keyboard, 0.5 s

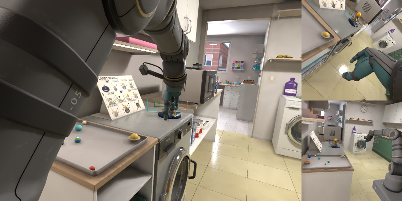R 63 148 552, -11 99 -6, 39 10 91, 24, tips 12 14 104, 13 64 105, 5 37 62. Base. Camera 348, 1 18 98, 100 -5 0

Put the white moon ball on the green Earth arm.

B 134 -6 0.0
